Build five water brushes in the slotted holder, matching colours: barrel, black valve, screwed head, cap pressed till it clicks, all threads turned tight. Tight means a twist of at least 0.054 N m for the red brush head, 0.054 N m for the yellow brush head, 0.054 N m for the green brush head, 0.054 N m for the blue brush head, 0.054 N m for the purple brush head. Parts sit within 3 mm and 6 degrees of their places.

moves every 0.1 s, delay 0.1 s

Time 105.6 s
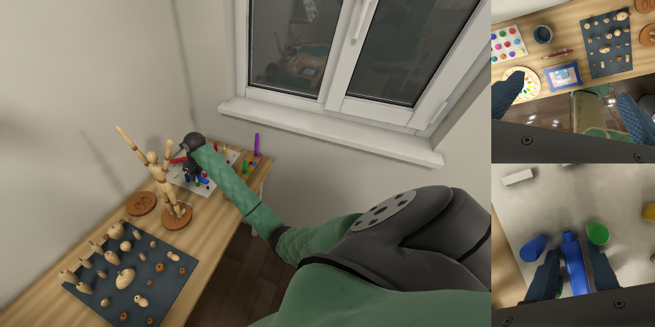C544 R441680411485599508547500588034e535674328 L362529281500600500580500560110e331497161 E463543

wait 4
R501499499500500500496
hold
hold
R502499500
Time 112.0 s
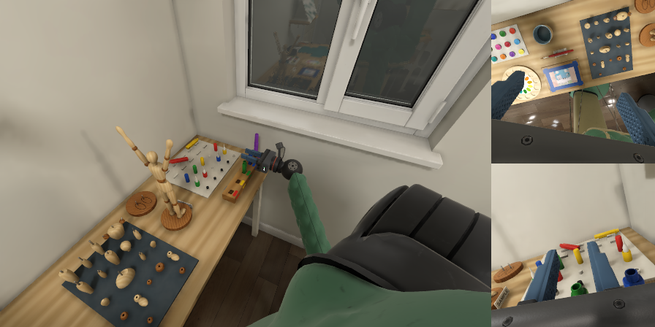C544 R491649421409503541541521589034e574685286 L361529282500600500580500560110e330497163 E463543

R458509522466505488500e487492554
R458508522466508487500e473492555
R459506521468510487500e462491554
R459506521468512487500e454488554
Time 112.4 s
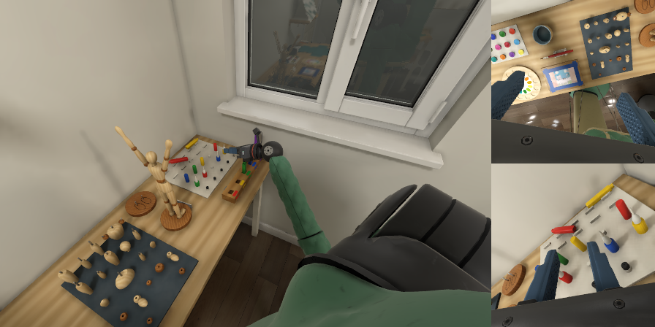C544 R473653430416538539554551567034e565682306 L361529282500600500580500560110e330497161 E463543

R458509524469514487500e447485554
R458511528470516486500e442481555
R459514533472517486500e440476554
R459515536474518485500e438470553
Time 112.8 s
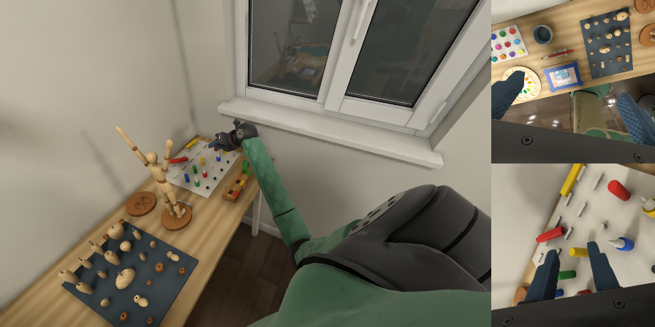C544 R456657440433568531574560529034e543675327 L361529281500600500580500560110e330497161 E463543

R460517537477519485500
R461516537479520485500
R462515536481520485500
R462514536483521484500
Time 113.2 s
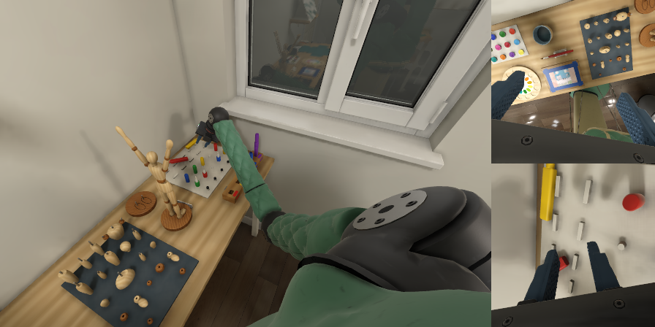C544 R439665455457588520588546489034e520660345 L362529281500600500580500560110e331497161 E463543

R466514533486520485500
R471512528488517487500
R481508520492512490500
R488503512496508494500
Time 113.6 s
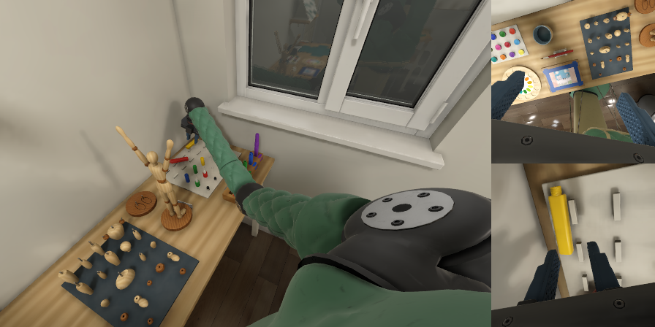C544 R426670468480598510588522459034e501641358 L362529281500600500580500560110e331497160 E463543

R495501505
R500500501500501500500
R502500499500500500500
hold
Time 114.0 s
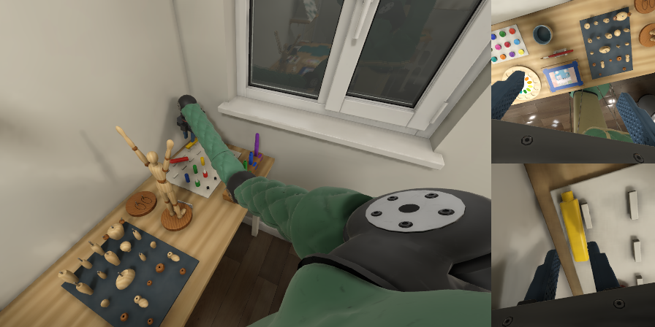C544 R423671470485598508587518454034e499638360 L362529281500600500580500560110e331497160 E463543

R501499500500500500496
R501503501
R502507501
R502513500
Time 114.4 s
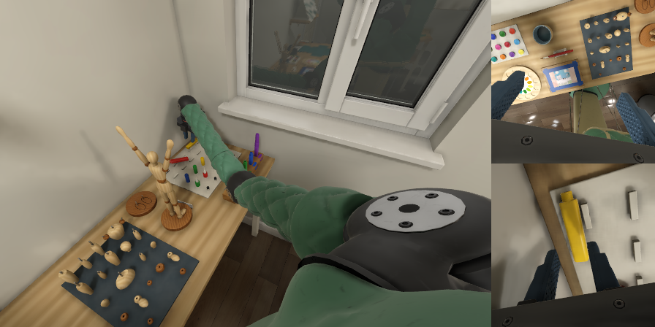C544 R423672471485599508587517454034e499638360 L362529281500600500580500560110e331497160 E463543

R502516499
R502515499
R502511500
R501506500
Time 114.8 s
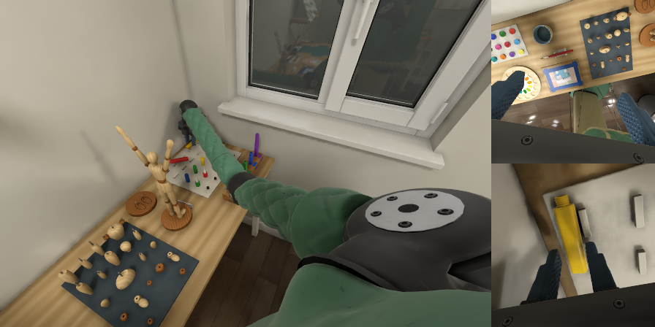C544 R424679471485599508587517454030e499639359 L362529281500600500580500560110e331497160 E463543

R501503499
R501500499
R501499500500500500488
R501498500
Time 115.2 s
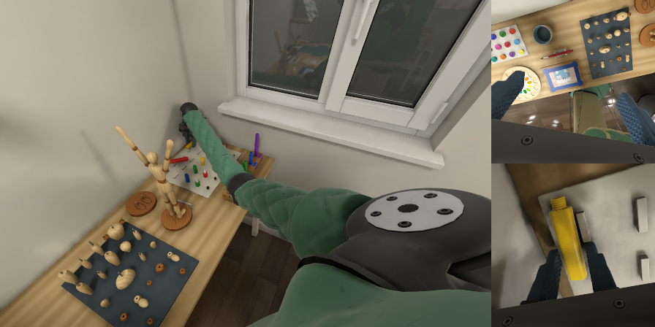C544 R424680471485599508587517454030e499639359 L362529281500600500580500560110e331497160 E463543

hold
hold
hold
R501498500500500501495
hold
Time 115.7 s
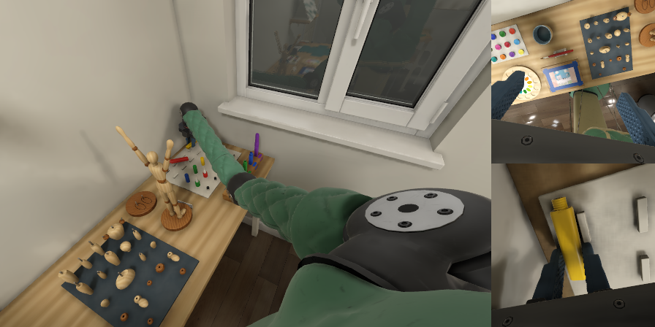C544 R424680471485598508587517454022e499639359 L362529281500600500580500560110e331497160 E463543

hold
hold
R502493499
R502486498
R504477492502497502500
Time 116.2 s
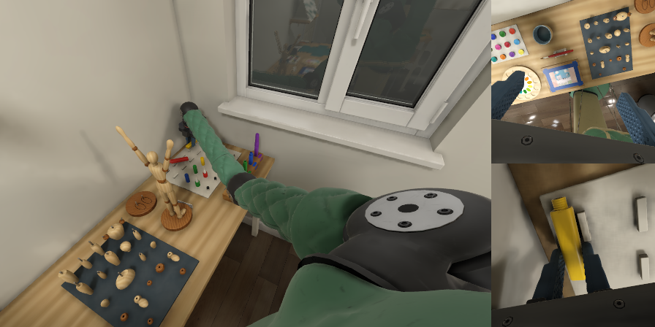C544 R424678471484598508587518454022e499639359 L362529281500600500580500560110e331497160 E463543

R507472482503493505500
R511471467505487509500
R515472455508482512500
R518476449510479513500
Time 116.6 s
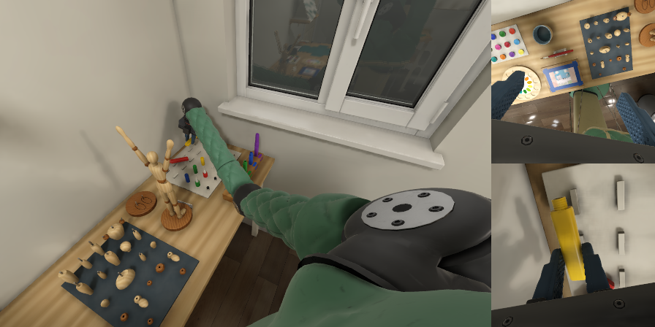C544 R427667459472595512591531471022e508652350 L362529281500600500580500560110e331497160 E463543

R519476448512478514500
R522479449514478515500e543537464
R527483451517477515500e549535462
R533488454520476516500
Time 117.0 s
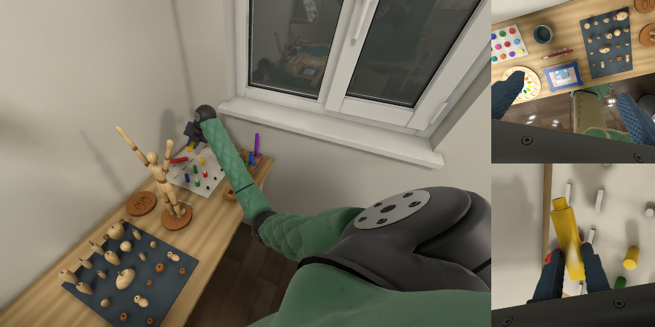C544 R436658438449584519586550507022e526669334 L362529281500600500580500560110e331497161 E463543

R537490455523475517500
R539491457525477517500
R540491457527478517500e561523448
R541492458529480517500e559518445
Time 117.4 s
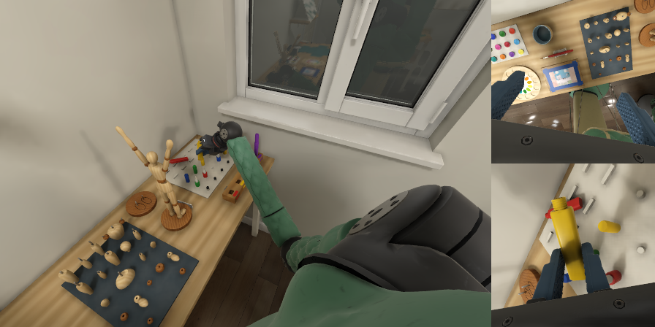C544 R450655421425562524564557551022e551681314 L362529281500600500580500560110e330497161 E463543

R542494460531482516500e558513443
R544497465532485516500e555508442
R547502470532487516500e550504443
R549509479532490515500e557496453
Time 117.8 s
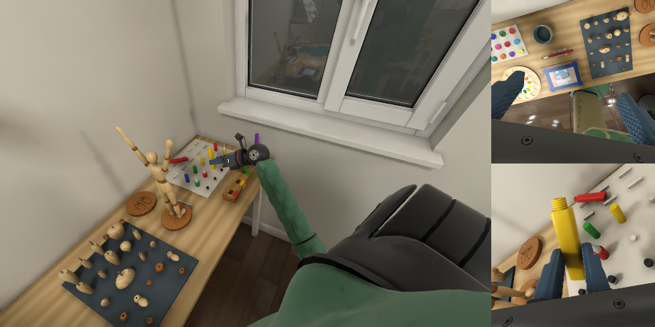C544 R468653406409533526538538585022e574684290 L361529281500600500580500560110e330497162 E463543

R547512486530493513500e569485469
R546515491527496512500e555485474
R543515493524498511500
R531515495518499509500
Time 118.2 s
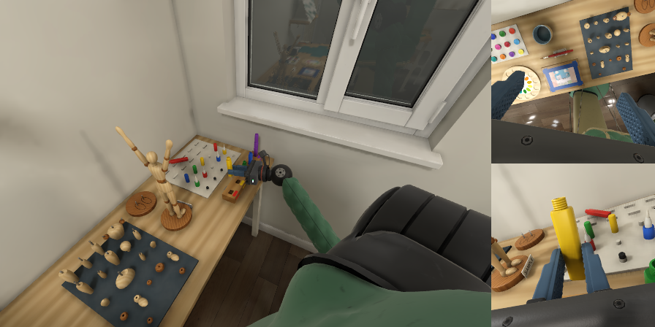C544 R485659401404506527527507596022e594680276 L361529282500600500580500560110e329497162 E463543

R515514497
R503509499503499501500
R501505500
hold
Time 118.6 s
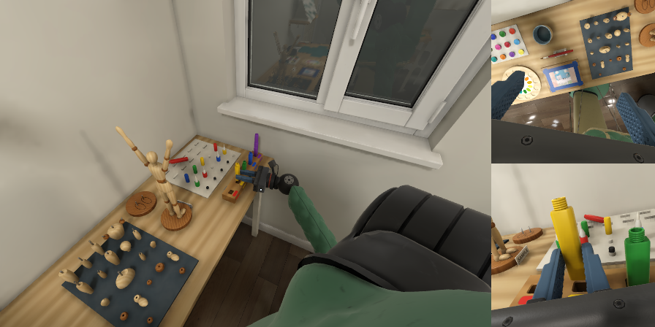C544 R489663401403500526526500597022e591682272 L361529282500600500580500560110e330497162 E463543

hold
hold
R502503499500500501500
R502507500500499501500
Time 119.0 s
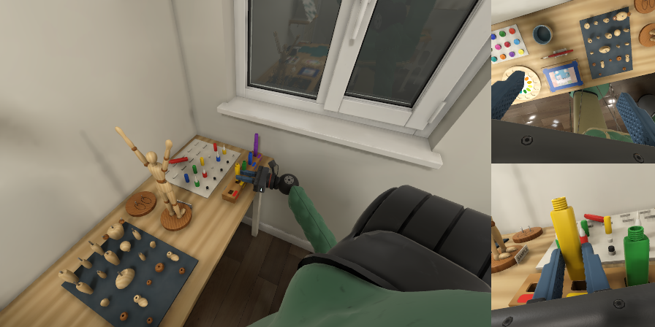C544 R489664401403500526526500597022e591682272 L361529282500600500580500560110e329497162 E463543

R502511500500499501500
R501512500
R501508499
R501502500
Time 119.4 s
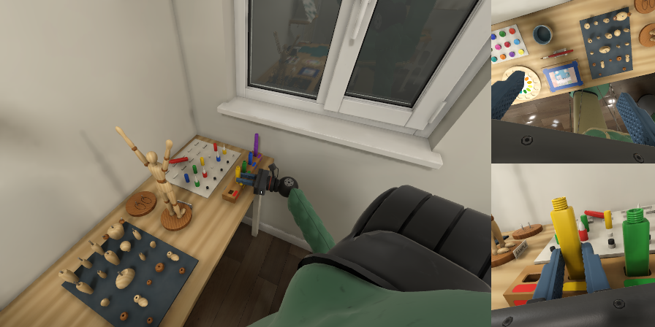C544 R490668401403499525525500597022e589682270 L361529282500600500580500560110e329497162 E463543

hold
hold
R501504500
R501508500
